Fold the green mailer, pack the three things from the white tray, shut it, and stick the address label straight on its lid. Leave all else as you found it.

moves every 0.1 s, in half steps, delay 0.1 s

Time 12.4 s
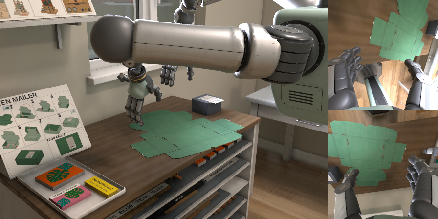C520 R513581565492600499430494429116t500432645i523565647m500565647r477565647e592489573 L482598526515588545563456565101t500561646i523442647m500442647r477442647e475523419

R551572588499508508500t500510502i500495501m500495501r500495501e555546558 L489546594502504511500t500494500i500511500m500511500r500511500
R551572588498508510500t500501500i500500499m500500499r500500499e558560558 L487546595502504511500t500493499i500511500m500511500r500511500
R551572588498508510500t500505501i500498500m500498500r500498500e560566554 L488544594503506513500t500492499i500511500m500511500r500511500
R553572589501508510500t500497498i500502499m500502499r500502499e559566547 L488546594503506513500t500491500i500511500m500511500r500511500
R549570587501508510500e558570540 L487544593505506512500t500490500i500505500m500505500r500505500
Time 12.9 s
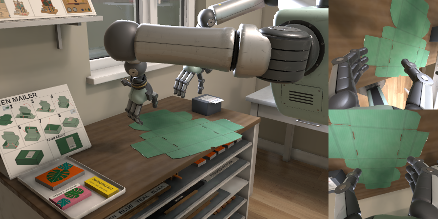C520 R526602589483598499426486435108t500437646i523562647m500562647r477562647e609503590 L478611552508588546570462560076t500552645i523458647m500458647r477458647e477528446

R550570586501508510500 L489546591505506512500t500490500i500504500m500504500r500504500
R550572586499508508500 L488552584502504511500t500490500
R548572583499508508500e540562519 L489556573503504510500t500499500i500501500m500501500r500501500
R540582568499506508500e531572515 L492562552504504507500t500494499i500505499m500505499r500505499
R531588552501504507500e512562508 L495564531502502506500t500499500i500501500m500501500r500501500
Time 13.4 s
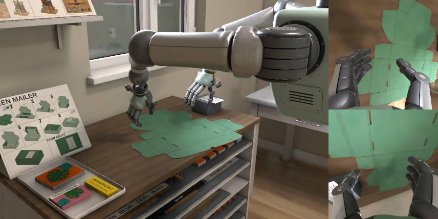C520 R539622614474597500422479441112t500434645i523564646m500564646r477564646e624520599 L475626577502588548577468556058t500541645i523465647m500465647r477465647e489537472

R516578528e491548502 L498554513t500495500
R505560506501502502500 L498540501t500492499i500503500m500503500r500503500
R499538496 L498528494t500499500i500499500m500499500r500499500
R500524494 L500520494t500499500
R502520496 L502516496
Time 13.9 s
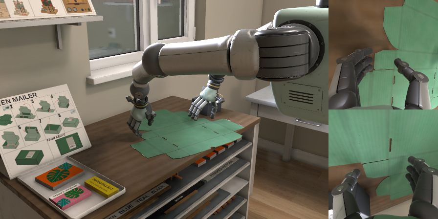C520 R543641621472596500421477443112t500434645i523564646m500564646r477564646e625532600 L474639581500588548578470555050t500535645i523468647m500468647r477468647e496546479

R500518497 L502514499
R500518497t500500501 L502510499
hold
R504516499
Rt500502501 L502502499
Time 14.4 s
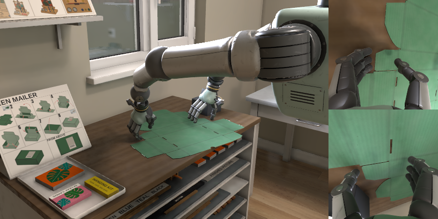C520 R543643621473596502421479442113t500433644i523564646m500564646r477564646e623534599 L474642581500587548578470555053t500536645i523466647m500466647r477467646e497549481

Rt500502501
R503514497 Lr500497501
R501506492 L509498495497500497500
R498498483 L515496490493498495500
R494498471495496507500 L510498475491496492500
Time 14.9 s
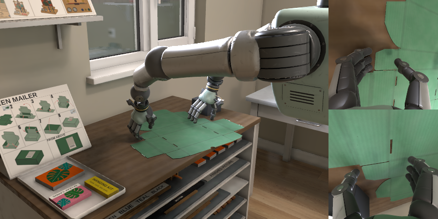C520 R543643621474596503421480442114t500432644i523564646m500564646r477564646e623534599 L475642581501588547578470555053t500536645i523466647m500466647r477466647e497548481

R487498461497492505500t500504502 L500498457489494491500
R479500454497492503500 L492500444487492490500r500497500
R475500453497492503500t500505502 L486502438485492489500r500498500
R474500451497490503500t500506501e478500495 L488504437487490488500r500499500
R474500448497490503500t500506501e473498497 L488504434487490488500
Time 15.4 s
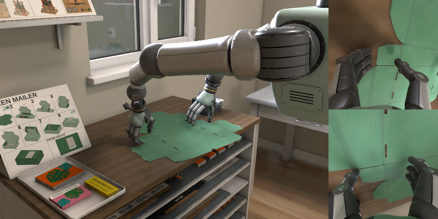C520 R539643611472596500425478437114t500432645i523564646m500564646r477564646e622533599 L474643568506593536571470564053t500536645i523466647m500466647r477465647e494546477

R474500446497490503500 L491502431489490491500r500499500
R477502446497490503500t500505501 L494500429493490495500r500499500
R479502444498490501500t500505501 L497500426499490498500
R482502445498490501500 L498500430500492500500
R484500445497490503500 L498500433500492500500
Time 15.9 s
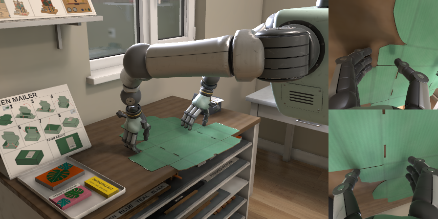C520 R532643598472596497432478430112t500434645i523564646m500564646r477564646e616533598 L472643550508595531563471572053t500536645i523466647m500466647r477466646e484544463

R490500451497492503500 L503500439500492500500
R492502454497494500500 L506500445499492498500
R495502457497494500500 L508500448499494498500
R497500460497494503500 L508500454500496500500
R501500465497496503500t500503501e494500500 L509500461502496499500r500499501
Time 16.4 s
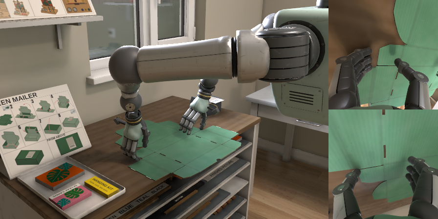C520 R530643587473596495437478426111t500435645i523564646m500564646r477564646e613533597 L473643535506595531558471576053t500536645i523466647m500466647r477466646e478543446

R507502471 L512500468
R508502475498498501500 L512500474500498500500
R510502478 L511500480r500498501
R511502482497498500500t500502500 L511500485
L508500491r500497500
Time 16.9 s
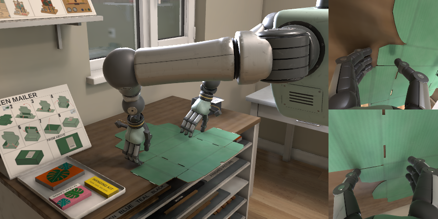C520 R531643581472596495439478424110t500436645i523564646m500564646r477564646e613533597 L475643528505595532556471578053t500536645i523466647m500466647r477467647e476543438

hold
Rt500501500 Lr500497500
hold
R505498496t500500501 L502496499t500502500i500498500m500498500r500495500
R503486495 L504468499500498500500t500505500i500495500m500495500r500491500
R502474496t500501500i500498500m500498500r500498500 L512442495502492499500i500495500m500495500r500490500
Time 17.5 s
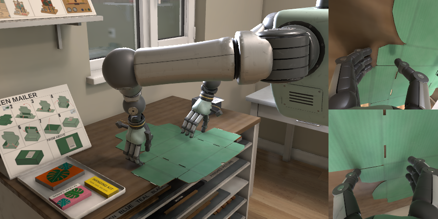C520 R531643580473596494439478424110t500436645i523564646m500564646r477564646e613533597 L476643527506595531556471578054t500537645i523465647m500465647r477464647e476543437

R499472493502502499500t500504501i500498501m500498501r500498501 L544448484503472495500r500496500
R497482484503502495500t500508501i500495501m500495501r500495501 L579474469503450492500r500501500
R489494472505500490500t500499500i500499500m500499500r500499500 L592492463502440490500
R485506461508500482500t500503500i500497500m500497500r500497500 L593498465504438489500
R480512449512500477500t500496499i500501500m500501500r500501500e400496457 L593502465504438489500e500518494
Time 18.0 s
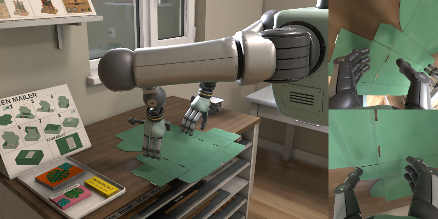C520 R530639576478597497437483424103t500439646i523560647m500560647r477560647e610530596 L492634520499594535521466592062t500541645i523461647m500461647r477460647e475541428

R477514443513502475500e393498446 L592500466504438489500e502514514
R484512456510502481500t500497499i500502500m500502500r500502500 L593500465504436489500
R493510477505500490500 L593502465504436489500
R498510491502500496500 L592500469505440490500
R502514496 L587500473503444492500
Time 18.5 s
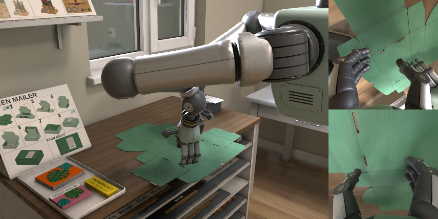C520 R526642566494600505435500424107t500437645i523561647m500561647r477561647e589530585 L517634511488593535463463585062t500541645i523461647m500461647r477460647e476547434

R502518496502500499500 L581510475503448495500e528504616
R500524497 L574524479503450497500e546482645
R502522499 L558540485504460505500e565480652
Ri500501500 L536558496505476515500e579498638
L518562506503488516500e578508607
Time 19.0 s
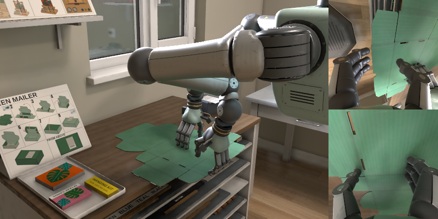C520 R526646565494600504435499424107t500437645i523562646m500562647r477562647e587533584 L536642505475592532432460562062t500541645i523461647m500461647r477460647e487547466

L507540508502494511500e549506563
Ri500499501 L501520507502498506500e529496533
L495508510501500504500e517488520
L490502519502498506500e517482523
L483500533504498507500e518470527
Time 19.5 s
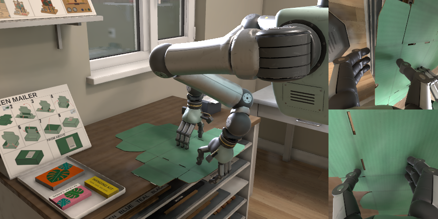C520 R526646565494600503435499424108t500436645i523562646m500562647r477562647e587533584 L537650508466588532434453558062t500541645i523461647m500461647r477460647e500547484

L484496537504500507500e519468526
L488494526e517470517
L493488514e508474506
L495482507e498476501
Rt500501500i500499502 L497472505e496476495
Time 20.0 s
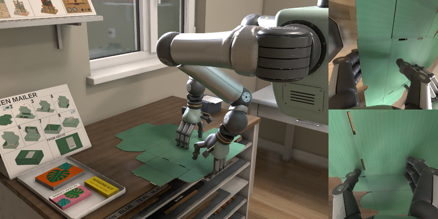C520 R526646565494600503435499424108t500436645i523562646m500562647r477562647e587533584 L533648515462586534435449557063t500541645i523460647m500460647r477460647e505540490

L497460505499498498500e485474489
R502514499 L492454507495498494500e468468472
L486452512491500489500i500502500m500502500r500502500e452462457
L477452520488500486500
Ri500498501 L468458527486500483500i500503500
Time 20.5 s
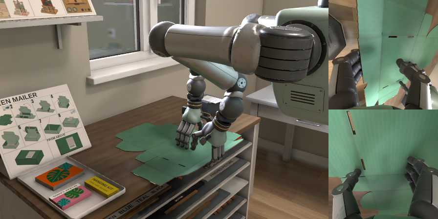C520 R526646565494600503435498424107t500437645i523562647m500562647r477562647e587533584 L531638517466589529433455559064t500541645i523459647m500459647r477459647e500532485

L463466534486500483500m500503500r500503500
L457476539487498482500m500504500
Rt500501501 L454488542487498482500i500505500m500505500r500505500
L451500544487500482500i500506500r500506500
Ri500497502 L453512543489500484500i500506499m500506499r500507499
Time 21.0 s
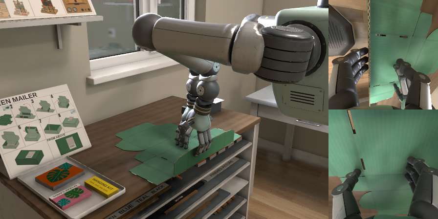C520 R525646565494600503435499424108t500436645i523563646m500562647r477562647e587533584 L521633526480597517427474564065t500541645i523459647m500458647r477457647e490526473

L459524538487500485500m500506499
L465532530488498486500r500507499
Ri500496501 L471534522490498488500r500507500
Ri500495501 L480528514493500492500i500502500r500507500
Rt500503501i500498501 L485524510499500498500m500506500r500509500
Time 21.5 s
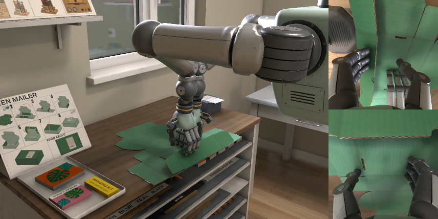C520 R525646565494600504435499424107t500436645i523563647m500562647r477562647e587533584 L513639533495600504425493566065t500541645i523460646m500458646r477457646e489530473

Rt500506501i500497501m500498500r500498500 L493512501505498503500r500511500
Rt500509501i500496501m500497500r500497500 L503492492511498507500i500505501m500508501e487486482
L514472483515498505500i500505501m500508501r500512500
Rt500507501 L523460475516500500500m500507501
Rt500505501i500495501 L528462471512500495500i500500501m500504500
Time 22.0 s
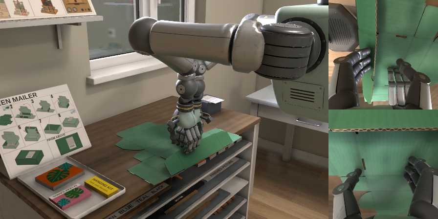C520 R525646566494600504435499424104t500438645i523565646m500560647r477559647e587532584 L515635531496599510425490566060t500541645i523463647m500463647r477464647e487528470

Rt500503500i500496501m500499500r500501500 L517468480508500493500i500497500
Rt500502500m500501500 L509476489505500490500m500499500r500502500
Rt500501500 L503480495503500492500m500496500r500501500
Ri500497501r500501500 L499480498503500492500m500495500r500498500
L494474502502502490500r500495500
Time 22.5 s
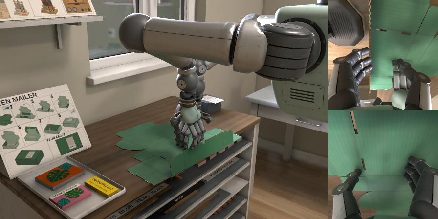C520 R525646565494600504435499424104t500438645i523564646m500559647r477560647e587533584 L519628528502599516425491565060t500541645i523460647m500463647r477467647e483525461

Rr500501500 L491474505501500492500r500494500
Rt500500501m500502500 L495484504502500496500
Ri500498501 Lr500497500
hold
hold
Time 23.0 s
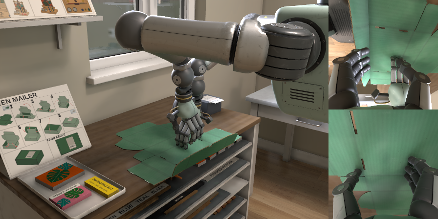C520 R525646565494600504435499424105t500437645i523564646m500560647r477561647e587532584 L517624529507598517425494566063t500541645i523460647m500461647r477461647e481523457

hold
hold
L499502498
hold
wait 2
R507486499502498499500
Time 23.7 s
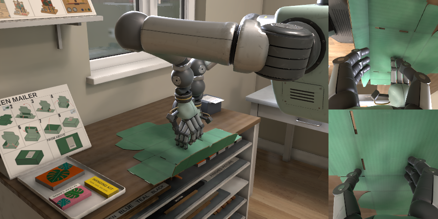C520 R525646565494600504435499424106t500437645i523564646m500561647r477561647e586532584 L517624528507598517425494566063t500541645i523460647m500461647r477461647e481523457

R507460502498498501500t500504500i500497501m500499500r500499500
R501446523483498514500t500514501i500493502m500493501r500494501
R505450543468498527500t500525500i500487502m500487501r500488501 L504500502499500498500t500502500i500499500m500498500r500498500
R508464559459498535500t500499499i500498500m500499500r500499500 L514508525501496492500t500503500i500498500r500497500
R508476564456498538500t500495499i500498499m500500499r500500499e616522546 L523516551501494483500m500498500
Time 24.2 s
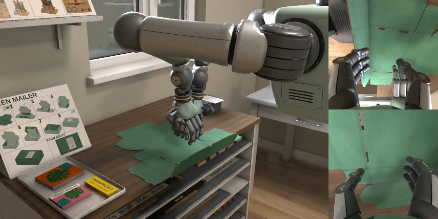C520 R525637569485599492437484424089t500448646i523557648m500555648r477556648e600529592 L517624528508598517425495566063t500541645i523460647m500460647r477460647e481523457

R503482566453498538500i500503499m500501499r500502499 L522522566502492477500
R502482561453498538500t500508500i500494500m500492500r500493500 L521522564503492476500
R504482560454498539500t500499499i500500499m500500499r500500499 L518518548503492482500
R504482560454498539500t500499500i500499500m500501500r500500499 L513514528504494489500
R503486547464498531500t500496499 L508510512503498495500
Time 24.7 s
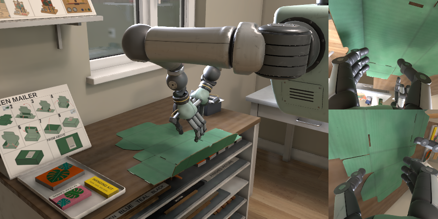C520 R526631586454576453453435441085t500448646i523553647m500551647r477552647e625538599 L523630544524595519421508560067t500543645i523458647m500459647r477458647e484532465

R501492520482498516500r500501500 L501506502
R499496498495500504500
hold
R502498496 L502498496500500500500
hold
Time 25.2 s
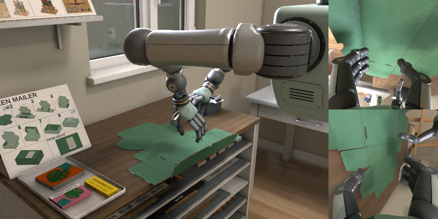C520 R526629592445559441464420453092t500445645i523554647m500554647r477554646e627545599 L524631546526594520420509560067t500543645i523458647m500459647r477458647e485534465

R500498500498500501500
R501496507492500507500 L500502497
R500494513486498512500 L502504499
R502494517485498513500 L503506497500500497500
R500492521482500516500 L503510497
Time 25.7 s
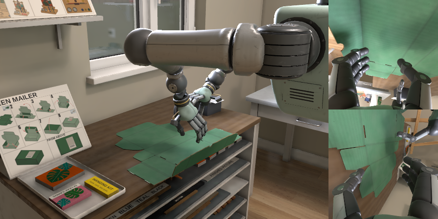C520 R526628594443553438468416457092t500444645i523554647m500554647r477554647e626547598 L524632546526594520420510560067t500543645i523458647m500459647r477458647e485535466

R498490531474500522500 L506524495
R497490539467498529500 L508536491
R499508530473498523500 L509540489
R498534510485500513500e425580446 L508540491
R496536498492500507500e433568444 L507536489
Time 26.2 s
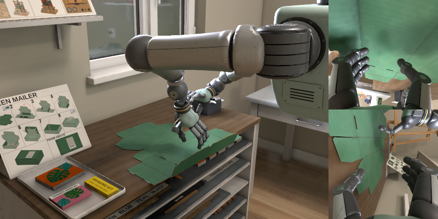C520 R525627603436525427486403478092t500444645i523554647m500554647r477554647e616562592 L526639545527594520420511560067t500543645i523458647m500459647r477458647e486539466

R499516493497500503500 L503528492
R502500493 L502518496504500505500
L505508496509500511500
L508504493513500515500
L506502492516500518500
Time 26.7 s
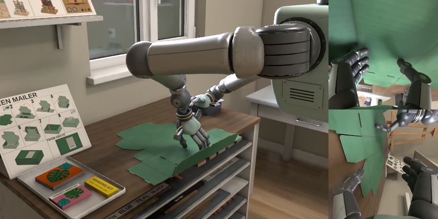C520 R525632603435521427489402482092t500444645i523554647m500554647r477554647e609571585 L527645544524594523420506560067t500543645i523459646m500459647r477458647e486543465

L506502492518500518500t500501500
L506502492518500518500
L505504493516500515500i500498502
hold
R494498490 L500506497
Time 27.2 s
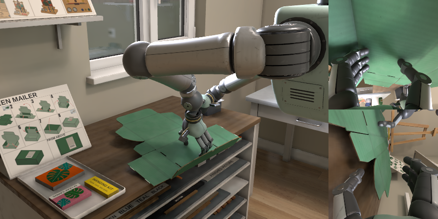C520 R525632603435521427489402482092t500444645i523554647m500554647r477554647e609571585 L528644543510593535421486560067t500544645i523459646m500459647r477458647e484543462

R477498473 Li500497502
R462498456
R456498448 Li500496502
R454498450
R457498453
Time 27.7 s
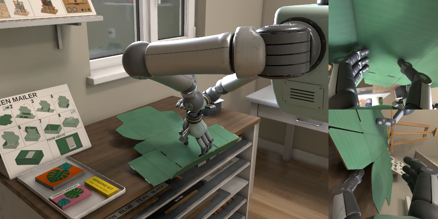C520 R518632596435521427489402482092t500444645i523554647m500554647r477554647e609569586 L528643543509593536421484559067t500544645i523460647m500459647r477458647e484543462

R467498462501500502500t500501500i500501500 L499510498499498498500i500495501
R487500479505498509500i500499500m500499500r500499500 L496514501492498491500
R503502492506498513500i500498500m500498500r500498500 L494516502487500485500
R507502496508498512500t500504500i500499500m500499500 L493518504486500480500i500495501
R509494489510496515500t500511500i500496500m500496500r500495500 L494520502486498480500i500495501e511512519
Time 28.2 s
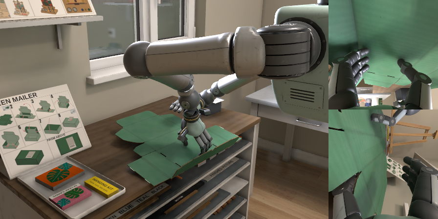C520 R511632588435519426495402479091t500445645i523554647m500553647r477554647e608570585 L527644543515594530420493560067t500543645i523459647m500459647r477458647e485543463

R516486481519494526500t500521500i500491501m500490501r500490501 L496522501484498482500t500501501i500495501
R522482476527492535500t500522499i500491500 L499522498487500485500t500502501
R526482472533490538500t500527497i500488500m500488500r500488500 L502520496
R526484472536492535500t500516499i500495500m500495500r500495500 Lt500504501i500500501
R526486472537492534500t500511499 Lt500505502i500503500
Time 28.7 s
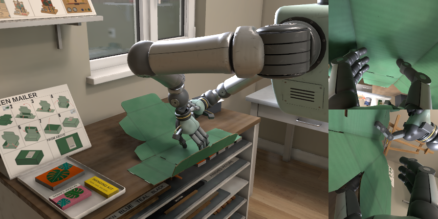C520 R516630584435518426520411460065t500460645i523544647m500543648r477543647e618567590 L526645545526594520420509560064t500541644i523454647m500459647r477458647e486543467

R529490472539490533500t500488501i500502500m500503500r500503500 Lt500506502i500504500
R531496471542490530500t500484500i500503499m500504499r500504499 Li500504499
R529500472541492526500t500489500i500499499m500500499r500500499 L503520495496500495500i500505499
R527502477538492523500t500493499i500501499m500501499r500501499 Lt500507501i500505499
R526506481534492518500t500502500i500499500m500499500r500499500
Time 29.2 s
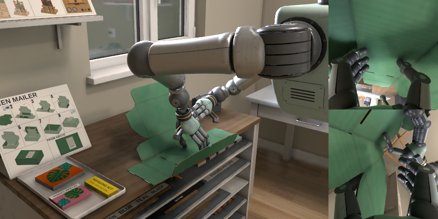C520 R523628577434526430547442434074t500451645i523543647m500543647r477543646e629557596 L526645545526594521420509559065t500541645i523457647m500459647r477458647e486543466

R524510485533494514500t500509500i500498500m500498500r500498500 Lt500508501
R522514486534492515500t500517500i500494500m500494500r500494500 Lt500508501
R522518486537490518500t500526497i500490499m500490499r500489499 Lt500509501
R521518487537492516500t500524497i500491499m500491499e512482505
R516516491529496509500t500500501i500502500m500502500r500502500e521492503
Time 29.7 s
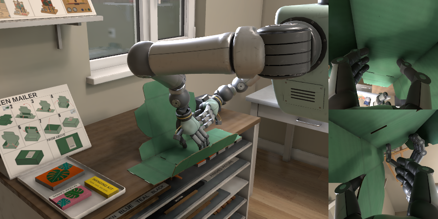C520 R529631573433536435561476424062t500458645i523538646m500538646r477537646e633549598 L526645545526594521420508559065t500542645i523459646m500459647r477458647e486543466

R510516494525502505500t500496501i500503501m500503501r500504501e520498502 Lt500509501i500501501
R506518495527508501500t500492501e520496502 Lt500510501
R502520493534512500500t500501500i500498500m500498500r500498500e520494502 Li500500501
R501524492541514499500t500504500i500497500m500497500r500497500e517492501
R502526493537514497500t500501500 Lt500510501i500499501
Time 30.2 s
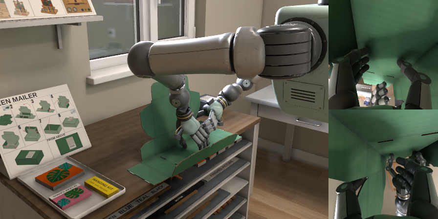C520 R530635571429549449559502419061t500458645i523537647m500537647r477537646e639547599 L526645544526594521420509559066t500542645i523460646m500459647r477458647e486543467

R500528494524510498500t500503500i500499500m500499500r500499500
R499528496514504498500t500512498i500495499m500495499r500496499e497516497 Lt500511501
R500530497t500522495i500490498m500490498r500491498e499524496 Li500498500
R503526497t500527493i500488498m500488498r500488498
R506522498t500500501i500502501m500503501r500502501 Lt500511501i500497500
